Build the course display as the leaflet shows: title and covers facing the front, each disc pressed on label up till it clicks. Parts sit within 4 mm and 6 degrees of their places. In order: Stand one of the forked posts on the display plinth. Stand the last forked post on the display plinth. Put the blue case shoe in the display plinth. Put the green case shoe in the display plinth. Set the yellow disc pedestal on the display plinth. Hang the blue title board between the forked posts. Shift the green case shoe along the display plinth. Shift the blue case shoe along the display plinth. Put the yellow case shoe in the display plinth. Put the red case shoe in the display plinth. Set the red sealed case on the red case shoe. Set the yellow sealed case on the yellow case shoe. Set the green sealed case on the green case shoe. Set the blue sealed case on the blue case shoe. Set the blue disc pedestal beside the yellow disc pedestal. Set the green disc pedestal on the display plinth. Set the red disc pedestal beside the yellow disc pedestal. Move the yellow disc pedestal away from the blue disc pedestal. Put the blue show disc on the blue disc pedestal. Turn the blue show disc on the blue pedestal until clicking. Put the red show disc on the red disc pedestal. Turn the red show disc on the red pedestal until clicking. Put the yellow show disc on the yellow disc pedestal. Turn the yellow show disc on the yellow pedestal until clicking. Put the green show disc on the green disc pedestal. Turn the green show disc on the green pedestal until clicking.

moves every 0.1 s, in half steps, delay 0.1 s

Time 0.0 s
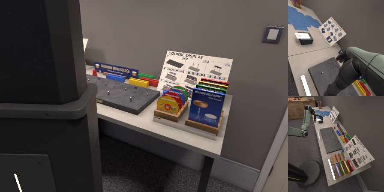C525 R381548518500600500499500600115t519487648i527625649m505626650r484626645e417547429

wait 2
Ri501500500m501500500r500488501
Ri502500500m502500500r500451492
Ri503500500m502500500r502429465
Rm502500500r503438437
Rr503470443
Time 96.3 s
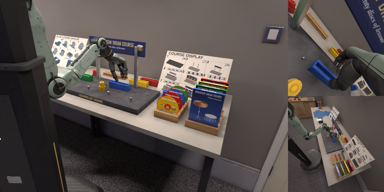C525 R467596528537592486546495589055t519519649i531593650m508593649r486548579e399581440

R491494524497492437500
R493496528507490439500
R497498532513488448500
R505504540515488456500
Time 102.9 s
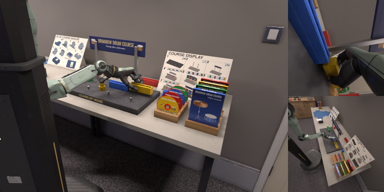C525 R497604509572569487545469584033t520531648i531580650m508585649r486551567e389582424

R502504504492498502500
R501510502
R501516502
R500522500
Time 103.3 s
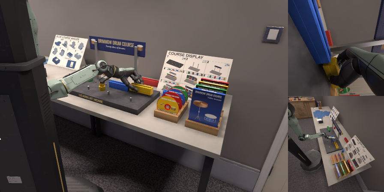C525 R497606509571569485544472585033t519530648i531580650m508585649r486551567e390582425

R499522498
R500514500
R500504500
hold
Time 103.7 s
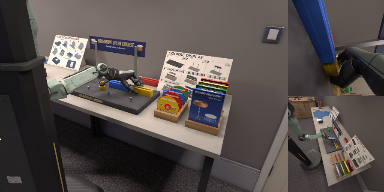C525 R497609509571569485544472585033t519531648i531580650m508585649r486551567e389582425

hold
R500500500t501514497i499493498m500494498
Rt500505499i500498499m500498499
R500498500t500499500i500501500m500501500
hold
R500496500t500499500i500501500m500501500
R500494500i500501500m500501500
R500488500t500498500i500503500m500503500
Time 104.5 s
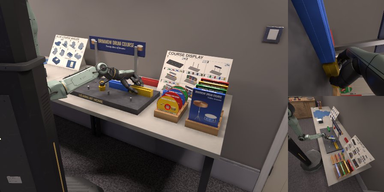C525 R497608509571569485544472585037t519528649i531582650m508587649r486551567e389582425

R500480500t500493500i500508500m500506500r500499503
R500470500t500491500i500510500m500508500r500498507
R498464501t500493500m500505500r500497508
R487464500498500501500m500502500r500498508
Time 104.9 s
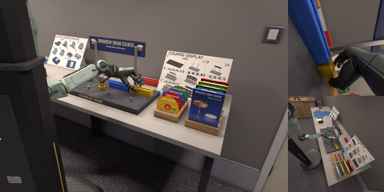C525 R497602509571569485544472585053t519521649i531591650m508594649r486549573e390582425

R470470496497502499500m500499500r500499506
R442476494494506496500r500500504
R419480491494508496500
R408482492493508494500
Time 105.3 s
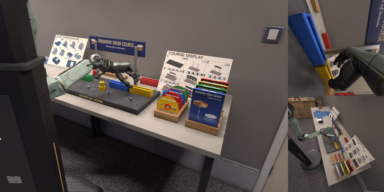C525 R485596508572567481547474585054t519519649i531592650m508593649r486548579e387582420

R409486494491508495500
R428490507491508495500
R449494523492508493500
R475500547491506491500
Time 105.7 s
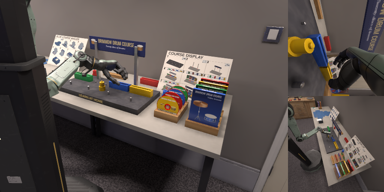C525 R469593509574562473550476583054t519519649i531592650m508593649r486548579e388582417

R500502566489504490500
R528506584488502488500
R547510597490502487500
R560512602491500486500
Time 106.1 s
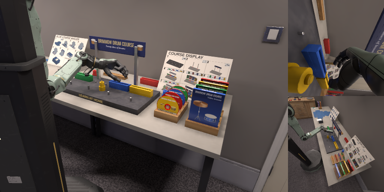C525 R474594526579552466550479584054t519519649i531592650m508593649r486548579e394582436

R569512602491498486500
R571512597492498488500
R569512592493496490500
R564512587496496491500
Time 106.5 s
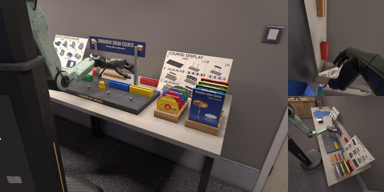C525 R489596547583541463548480585054t519519649i531592650m508593649r486548579e402577459

R561512580497496493500
R558512573497496497500
R556512569498494501500
R555512563502494504500
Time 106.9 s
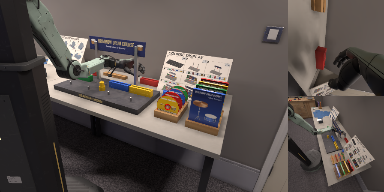C525 R502599564585537463546481587054t519519649i531592650m508593649r486548579e411567478

R549514550506494513500
R543516535509494520500
R532518522510494522500
R521520512508496518500
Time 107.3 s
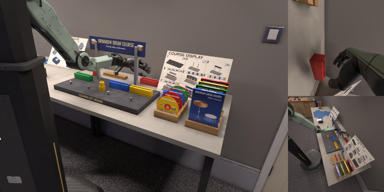C525 R511602572581548467546482587054t519519649i531592650m508593649r486548579e418560486

R509518505
R502514499502498504500
hold
R500502500
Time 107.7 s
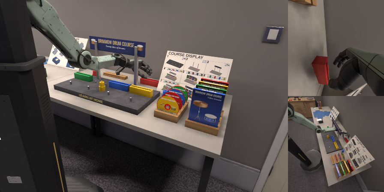C525 R513605573580552469545483587054t519519649i531592650m508593649r486548579e419559486

hold
hold
hold
R502516499t500502500i500498500m500498500
R502530499t500505500i500496500m500496500
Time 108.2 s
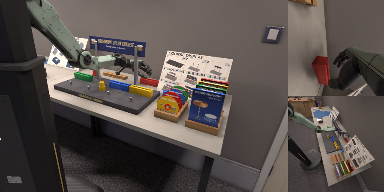C525 R513606573580552469545482587054t519519649i531592650m508593649r486548579e420559487

R502538499i500496500
R501538502502500499500t500505500i500496500m500496500
R500534500t500504500i500496500m500496500
R499526498t500504500i500496500m500496500
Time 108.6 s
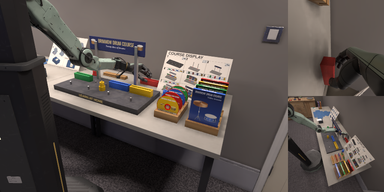C525 R513614573580552469546482587044t519525649i531588650m508588649r486548579e421556490

R500514500t500504500i500496500m500496500
Rt500504500i500496500m500496500
Rt500504500i500496500m500496500
Rt500499500i500496500m500501500
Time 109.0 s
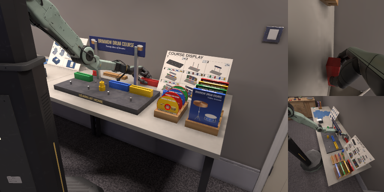C525 R513617573580552469546482587036t519529649i531583650m508584650r486548579e422555491

Ri500496500
Ri500496500
Rt501506499i499499500m500497500
Rt501514498i499496499m500493499r500501497
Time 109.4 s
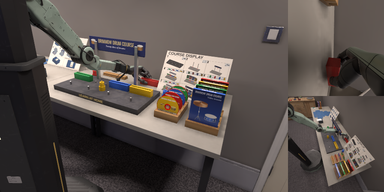C525 R513617573580552469545482587036t519527649i531579650m508585649r486548579e422555491

R500498500t502521495i499493498m500490498r500500496
R500488500t502520495i499491497m500491497
R498478501t502520495i499489497m499490497r500500497
R492466497502498499500t501520495r500500497
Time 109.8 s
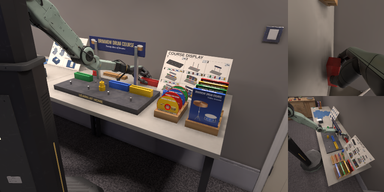C525 R513615573580552469546482587031t520531648i531580650m509583650r486548576e421556489

R485458491504498498500r500500497
R473460484505498496500r500501497
R459462479508496494500r500501497
R443466471512492492500
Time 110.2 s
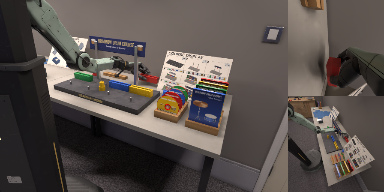C525 R508607571581552473543478587031t520531649i531579650m508582650r486549572e415565479

R433468465515492489500r500501497
R421472457516492488500
R406472453515490489500
R395472449513490490500t500520495r500501498
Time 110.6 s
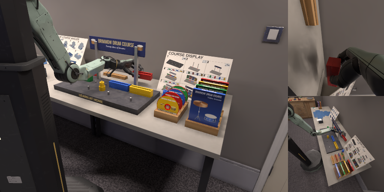C525 R493600563586549485535465587031t520531649i531579650m508582650r486550569e403576460

R390474447509494491500
R388476448504496494500
R389478450
R388480453495500498500
